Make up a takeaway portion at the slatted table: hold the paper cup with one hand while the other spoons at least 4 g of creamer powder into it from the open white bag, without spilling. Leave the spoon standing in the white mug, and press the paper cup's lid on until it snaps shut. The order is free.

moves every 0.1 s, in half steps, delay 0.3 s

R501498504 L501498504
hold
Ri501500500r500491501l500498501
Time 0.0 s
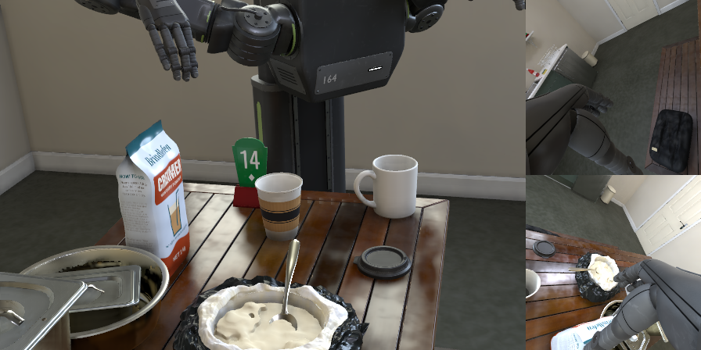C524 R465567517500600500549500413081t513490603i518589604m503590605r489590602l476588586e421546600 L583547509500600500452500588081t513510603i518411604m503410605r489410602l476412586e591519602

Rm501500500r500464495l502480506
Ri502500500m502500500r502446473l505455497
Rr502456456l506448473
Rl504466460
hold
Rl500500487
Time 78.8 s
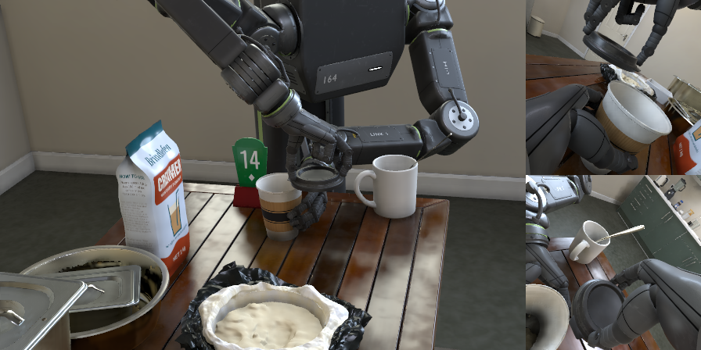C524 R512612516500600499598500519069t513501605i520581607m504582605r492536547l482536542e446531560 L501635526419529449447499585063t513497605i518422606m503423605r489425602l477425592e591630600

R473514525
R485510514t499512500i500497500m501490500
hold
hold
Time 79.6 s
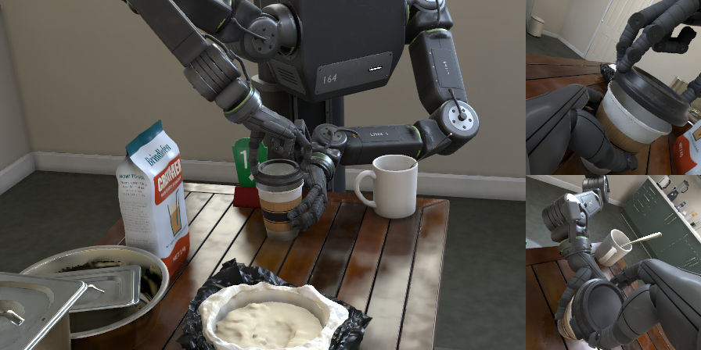C524 R501615525500600500598500519069t512501604i520581606m505582605r492536547l482536542e440532567 L501635526419529449447499585063t513497605i518422606m503423605r489425602l477425592e591630600

hold
Rt501512501 Lt500491500r501501500
hold
hold
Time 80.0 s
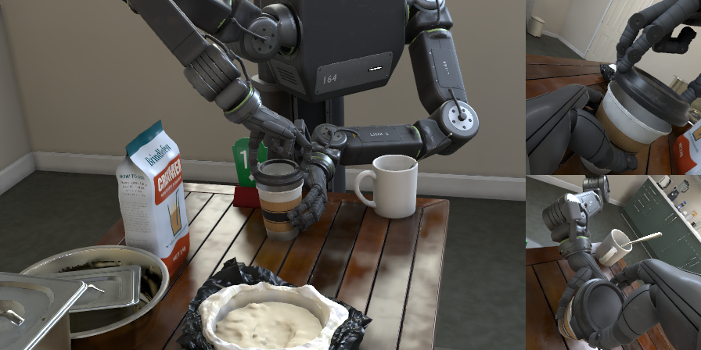C524 R501615525500600500598500519069t511501604i520581606m505582605r492536547l482536542e440532567 L501635526419529449447499585063t513497605i518422606m503423605r489425602l477425592e591630600

hold
hold
hold
hold
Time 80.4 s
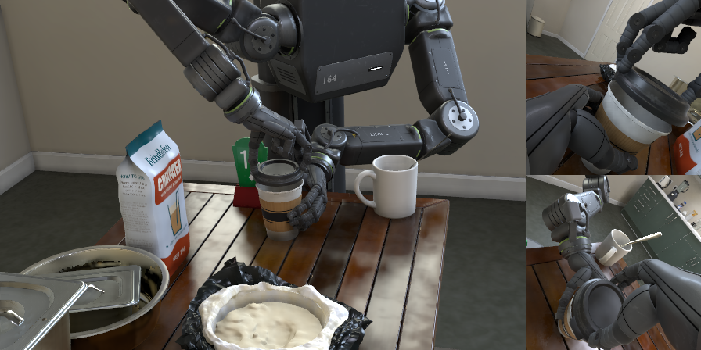C524 R501615525500600500598500519069t512500605i520581606m505582606r492536547l482536542e440532567 L501635526419529449447499585063t513497605i518422606m503423605r490425602l477425592e591630600

hold
hold
hold
Rt502512500
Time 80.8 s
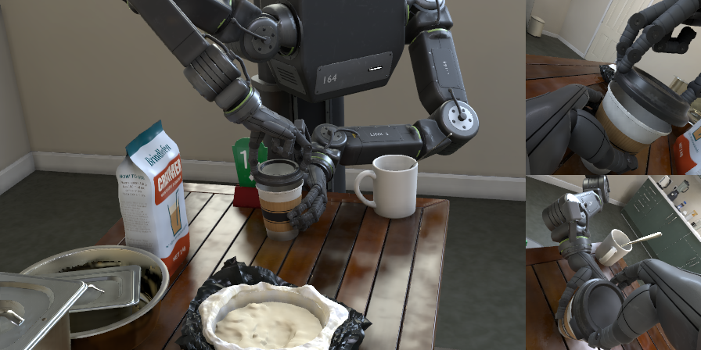C524 R501615525500600500598500519069t512500605i520581606m505582606r492536547l482536542e440532567 L501635526419529449447499585063t513497605i518422606m503423605r490425602l477425592e591630600

hold
hold
Lt501491500m499501500
hold
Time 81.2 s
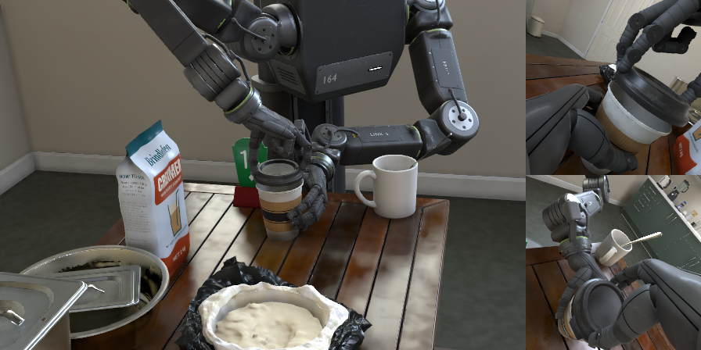C524 R501615525500600500598500519069t513501604i520581606m505582606r492536547l482536542e440532567 L501635526419529449447499585063t513497605i518422606m503423605r490425602l477425592e591630600

hold
hold
hold
hold
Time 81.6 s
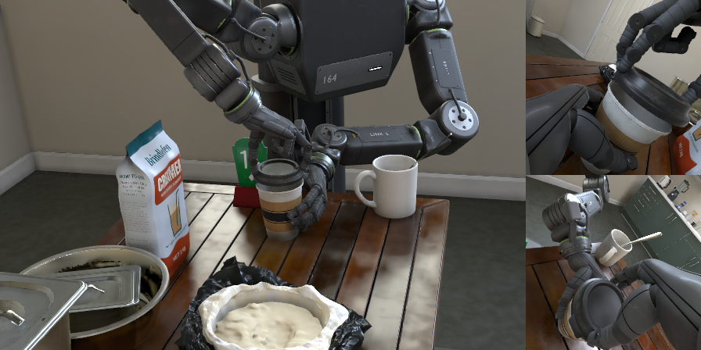C524 R501615525500600500598500519069t513501604i520581606m505582606r492536547l482536542e440532567 L501635526419529449447499585063t513497604i518422606m502423605r490425602l477425592e591630600

hold
Rt499512501
hold
hold
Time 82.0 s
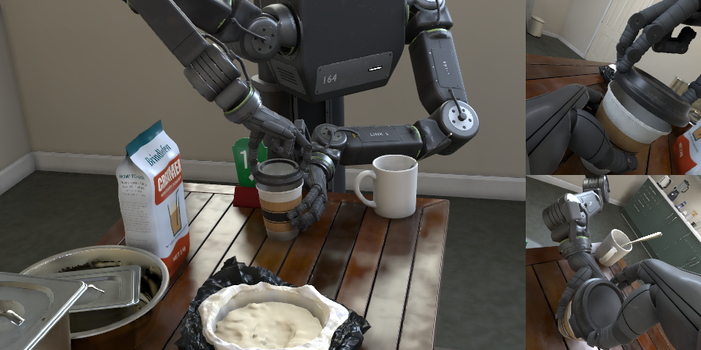C524 R501615525500600500598500519069t513501604i520581606m505582606r492536547l482536542e440532567 L501635526419529449447499585063t513497604i518422606m502423605r490425602l477425592e591630600

hold
hold
hold
hold
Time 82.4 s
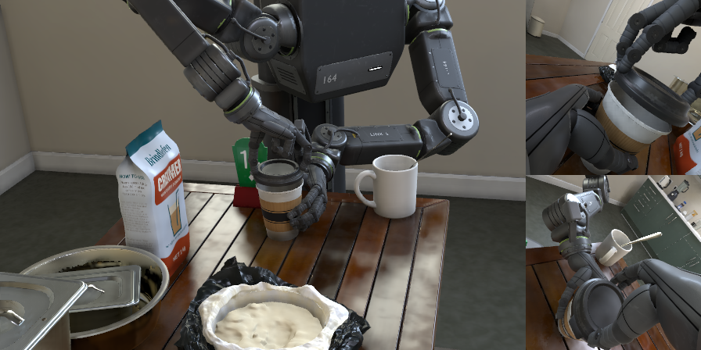C524 R501615525500600500598500519069t513500605i520581606m505582606r492536547l482536542e440532567 L501635526419529449447499585063t513497604i518422606m502423605r490425602l477425592e591630600

hold
hold
hold
hold
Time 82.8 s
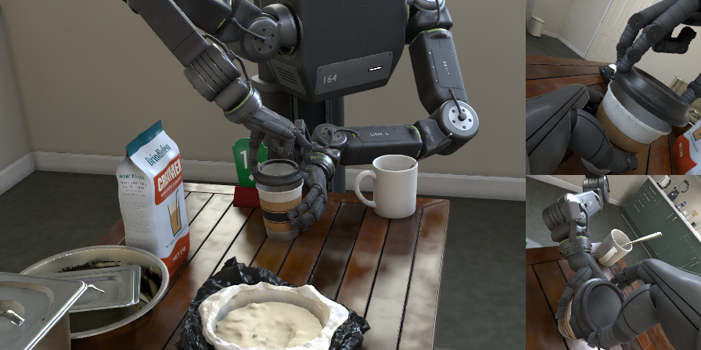C524 R501615525500600500598500519069t512500605i520581606m505582606r492536547l482536542e440532567 L501635526419529449447499585063t513497604i518422606m502423605r490425602l477425592e591630600

Lm501501500
hold
hold
hold
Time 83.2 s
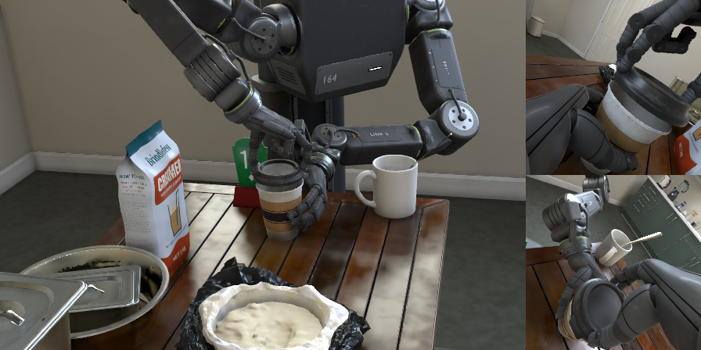C524 R501615525500600500598500519069t512500605i520581606m505582606r492536547l482536542e440532567 L501635526419529449447499585063t513497604i518422606m502423605r490425602l477425592e591630600

hold
hold
hold
hold
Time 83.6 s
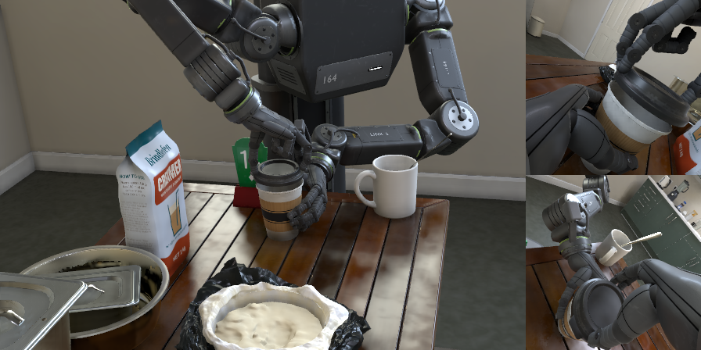C524 R501615525500600500598500519069t512500605i520581606m505582606r492536547l482536542e440532567 L501635526419529449447499585063t513498604i518422606m503423605r490425602l477425592e591630600

hold
hold
hold
hold
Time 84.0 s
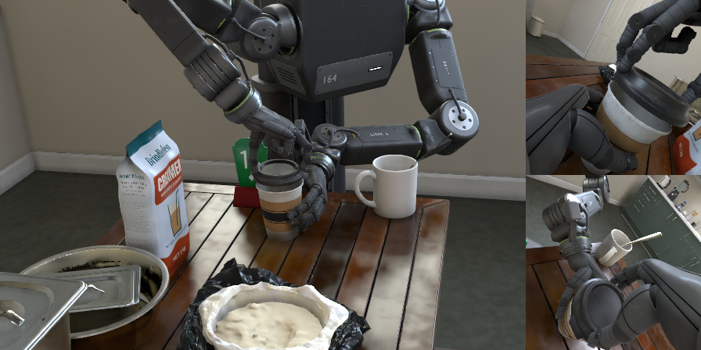C524 R501615525500600500598500519069t512500605i520581606m505582606r492536547l482536542e440532567 L501635526419529449447499585063t513498604i518422606m503423605r490425602l477425592e591630600

hold
hold
hold
hold
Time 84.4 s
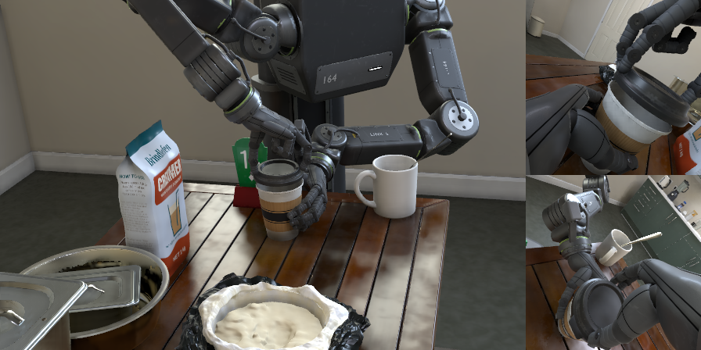C524 R501615525500600500598500519069t512500605i520581606m505582606r492536547l482536542e440532567 L501635526419529449447499585063t513498604i518422606m503423605r490425602l477425592e591630600

hold
hold
hold
hold
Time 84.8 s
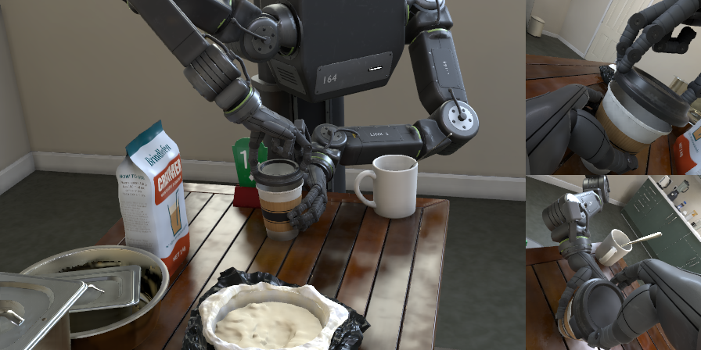C524 R501615525500600500598500519069t512500605i520581606m505582606r492536547l482536542e440532567 L501635526419529449447499585063t513498604i518422606m503423605r490425602l477425592e591630600

hold
hold
hold
hold
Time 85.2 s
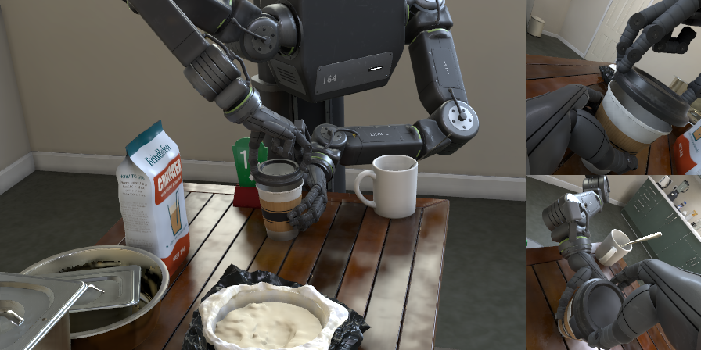C524 R501615525500600500598500519069t512500605i520581606m505582606r492536547l482536542e440532567 L501635526419529449447499585063t513498604i518422606m503423605r490425602l477425592e591630600

hold
hold
hold
R501502504
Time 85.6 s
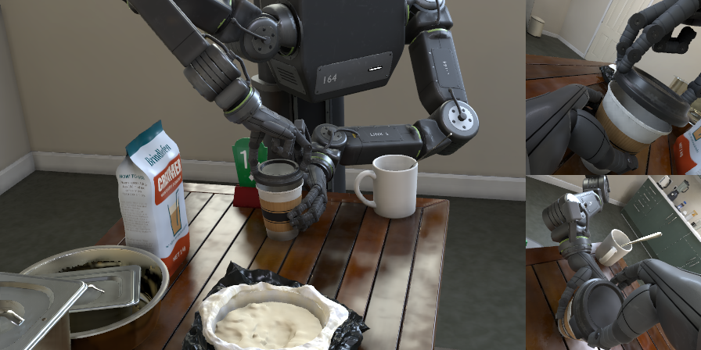C524 R501615525500600500598500519069t512500605i520581606m505582606r492536547l482536542e440532567 L501635526419529449447499585063t513498604i518422606m503423605r490425602l477425592e591630600

R501512504496500499500
R500524502493500497500
R500530502
R500530502
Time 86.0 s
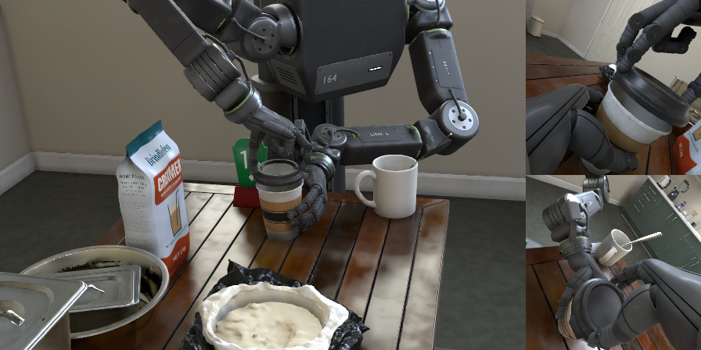C524 R501615525500600500598500519069t512500605i520581606m505582606r492536547l482536542e440532567 L501635526419529449447499585063t513498604i518422606m503423605r490425602l477425592e591630600

R502526501t501512500i499496501
R500524502
R500516502t501512500i499493501m500493501
R499512502t501515501i499495501m500494501
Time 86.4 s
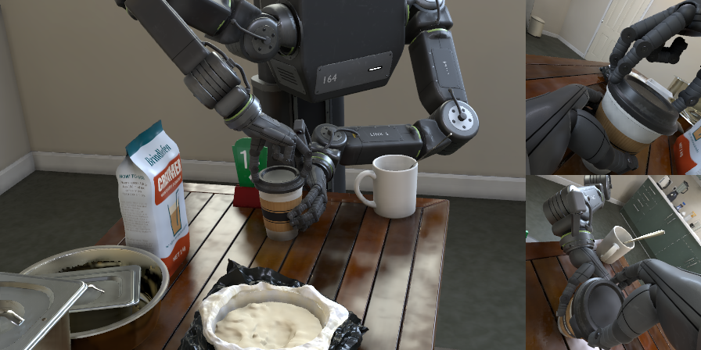C524 R501619525501600497598499519068t512501605i520582606m505581605r492536547l482536542e439534566 L501635526419529449446499584063t513498604i518422606m503423605r490425602l477425592e591630600

hold
hold
R499514502
hold
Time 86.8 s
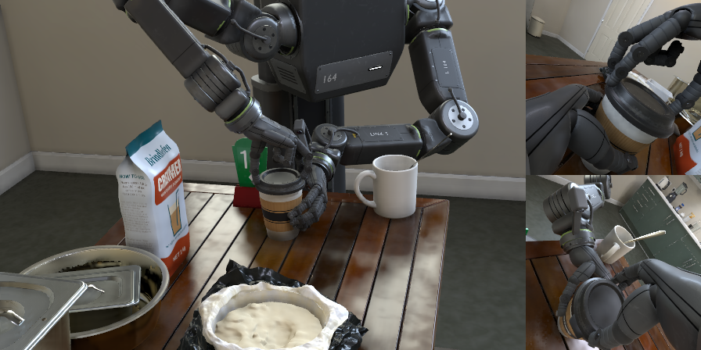C524 R501619525502600497598499519068t512501605i520582606m505580605r492536547l482536542e438534566 L501635526419529449447499585063t513497604i518422606m503423605r490425602l477425592e591630600

hold
Lt502491500r499501500
hold
R500514502
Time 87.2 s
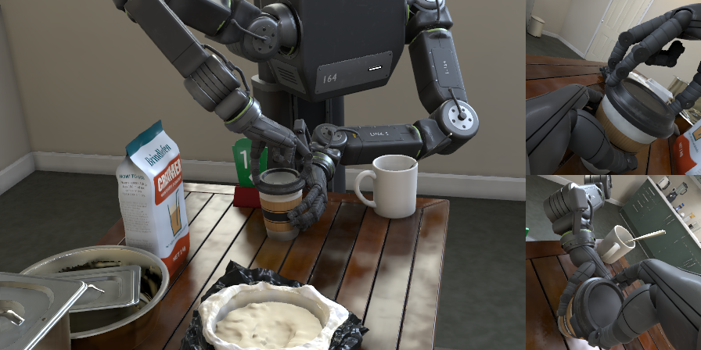C524 R501619525502600497598499519068t512501605i520582606m505581605r492536547l482536542e438534566 L501635526419529449447499585063t513497604i518422606m503423605r490425602l477425592e591630600

hold
hold
hold
hold
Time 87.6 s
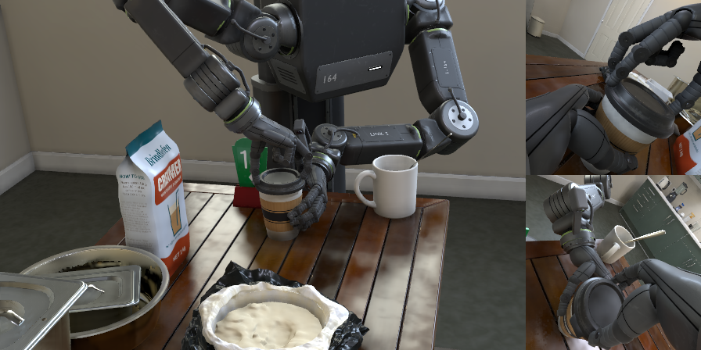C524 R501619525502600497598499519068t512501605i520582606m505581605r492536547l482536542e439534566 L501635526419529449447500585063t513497604i518422606m503423605r489425602l477425592e591630600

hold
hold
hold
hold
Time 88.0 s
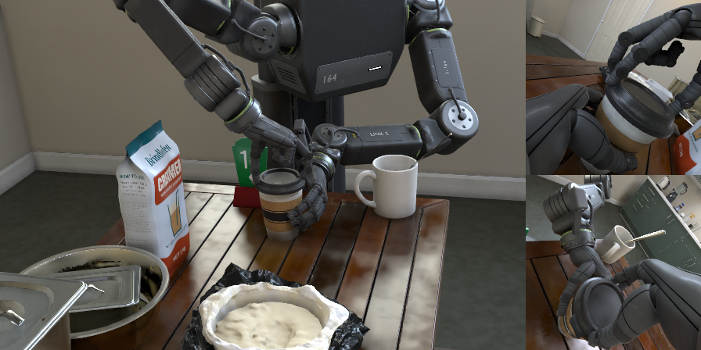C524 R501619525502600497598499519068t512501605i520582606m505581605r492536547l482536542e439534566 L501635526419529449447500585063t513497604i518422606m503423605r489425602l477425592e591630600

hold
hold
hold
hold
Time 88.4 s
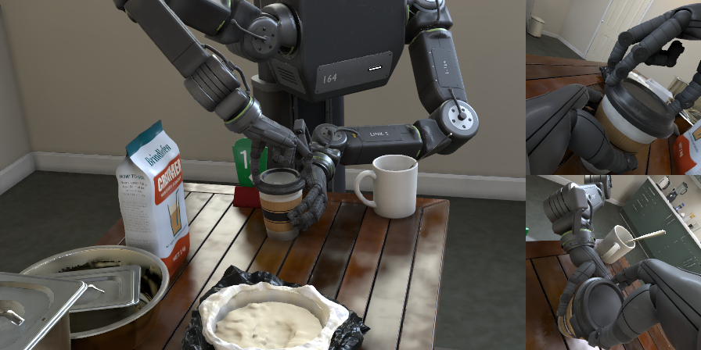C524 R501619525502600497598499519068t512501605i520582606m505581605r492536547l482536542e439534566 L501635526419529449447500585063t513497604i518422606m503423605r489425602l477425592e591630600

hold
hold
hold
hold
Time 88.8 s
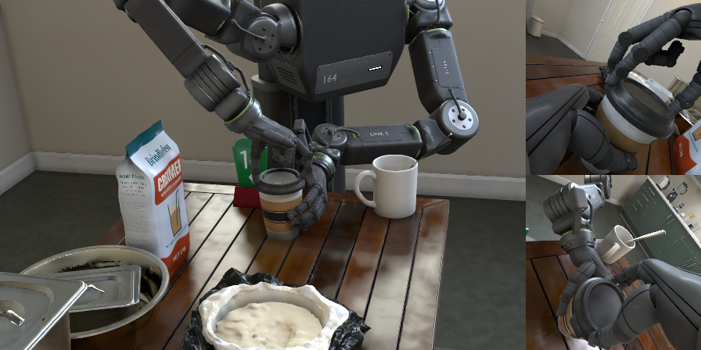C524 R501619525502600497598499519068t512501605i520582606m505581605r492536547l482536542e439534566 L501635526419529449447500585063t513497604i518422606m503423605r489425602l477425592e591630600

hold
hold
hold
hold
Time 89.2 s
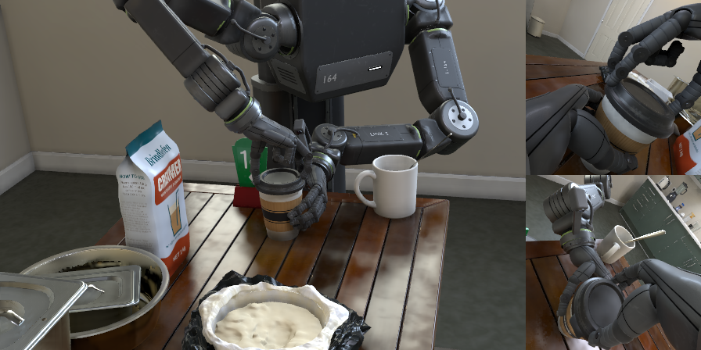C524 R501619525502600497598499519068t512501605i520582606m505581605r492536547l482536542e439534566 L501635526419529449447500585063t513497604i518422606m503423605r489425602l477425592e591630600

hold
hold
hold
hold
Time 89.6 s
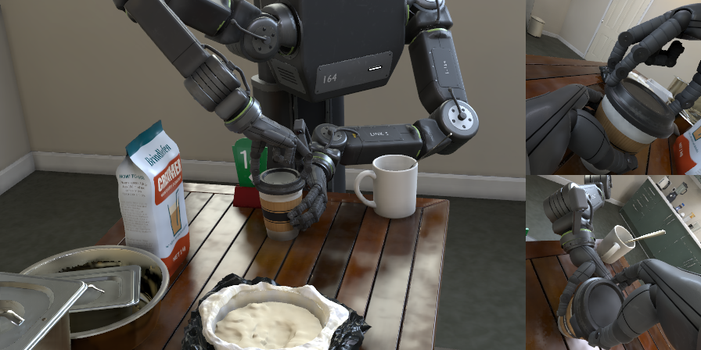C524 R501619525502600497598499519068t512501605i520582606m505581605r492536547l482536542e439534566 L501635526419529449447500585063t513497604i518422606m503423605r489425602l477425592e591630600

hold
hold
hold
hold
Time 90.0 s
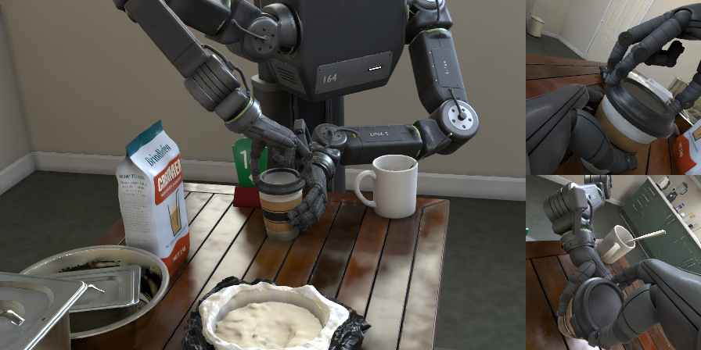C524 R501619525502600497598499519068t512501605i520582606m505581605r492536547l482536542e439534566 L501635526419529449447500585063t513497604i518422606m503423605r489425602l477425592e591630600

hold
hold
hold
hold
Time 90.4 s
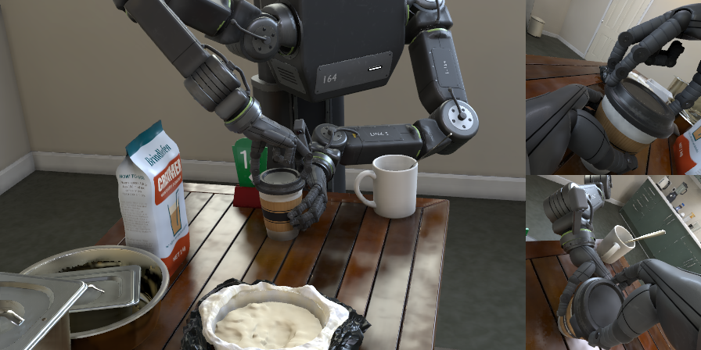C524 R501619525502600497598499519068t512501605i520582606m505581605r492536547l482536542e439534566 L501635526419529449447500585063t513497604i518422606m503423605r489425602l477425592e591630600

hold
hold
hold
hold
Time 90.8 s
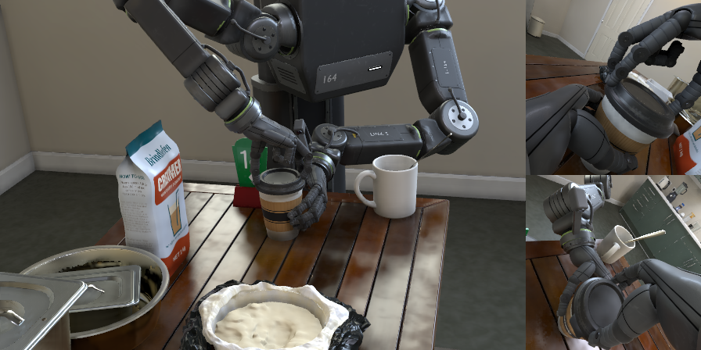C524 R501619525502600497598499519068t512501605i520582606m505581605r492536547l482536542e439534566 L501635526419529449447500585063t513497604i518422606m503423605r489425602l477425592e591630600

hold
hold
hold
hold
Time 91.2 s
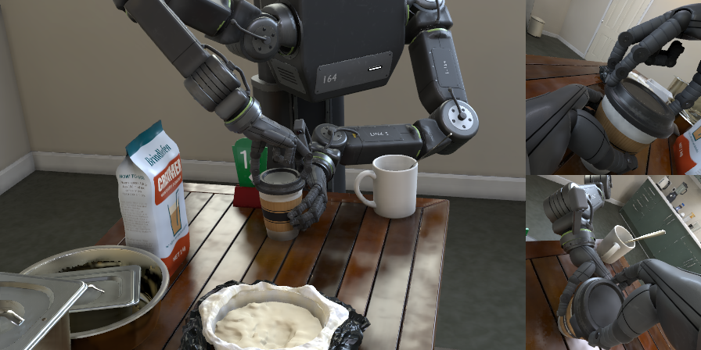C524 R501619525502600497598499519068t512501605i520582606m505581605r492536547l482536542e439534566 L501635526419529449447500585063t513497604i518422606m503423605r489425602l477425592e591630600

Lt502491501r501501500
hold
hold
hold
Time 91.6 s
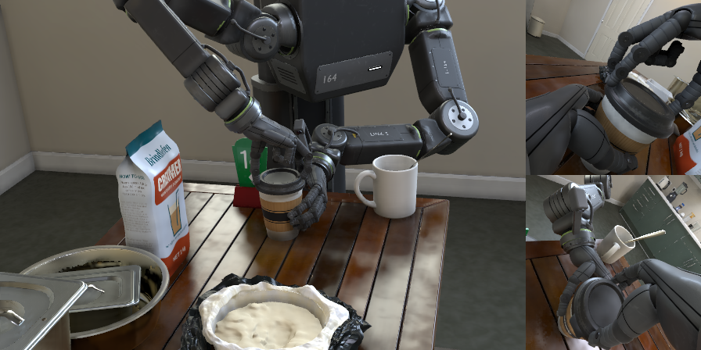C524 R501619525502600497598499519068t512501605i520582606m505581605r492536547l482536542e439534566 L501635526419529449447500585063t513497604i518422606m503423605r489425602l477425592e591630600

hold
hold
hold
hold
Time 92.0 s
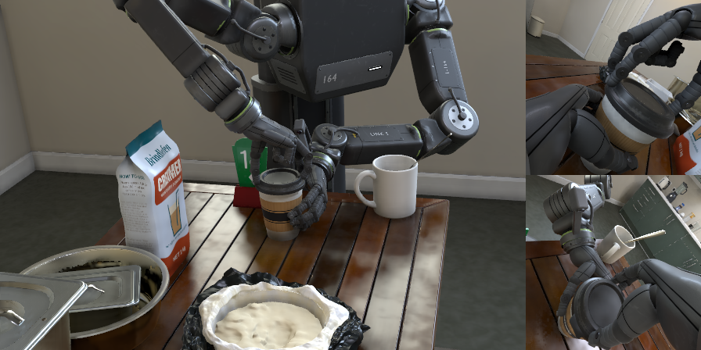C524 R501619525502600497598499519068t512501605i520582606m505581605r492536547l482536542e439534566 L501635526419529449447499585063t513497605i518422606m503423605r490424602l477425592e591630600

hold
hold
hold
hold
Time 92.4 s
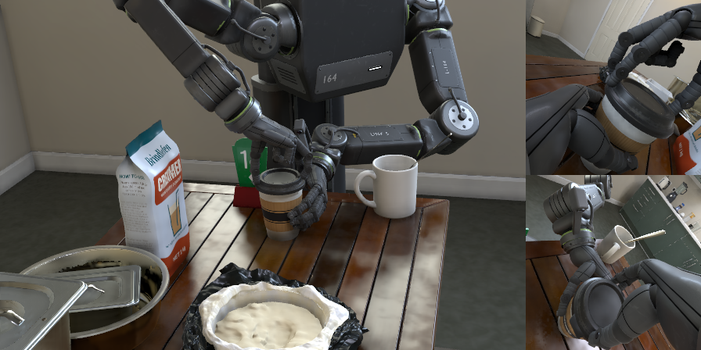C524 R501619525502600497598499519068t512501605i520582606m505581605r492536547l482536542e439534566 L501635526419529449447499585063t513497605i518422606m503423605r490424602l477425592e591630600

hold
hold
hold
hold
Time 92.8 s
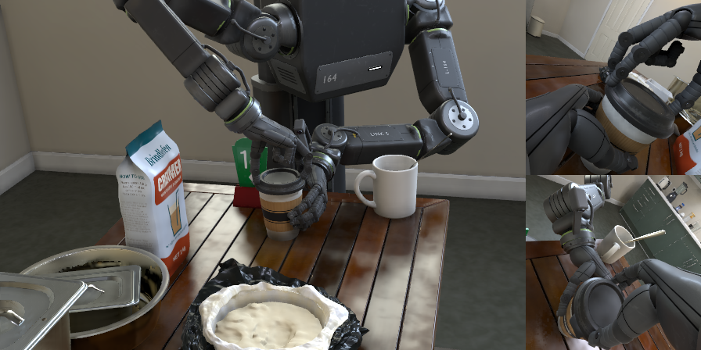C524 R501619525502600497598499519068t512501605i520582606m505581605r492536547l482536542e439534566 L501635526419529449447499585063t513497605i518422606m503423605r490424602l477425592e591630600

hold
hold
hold
R500500500500500500500
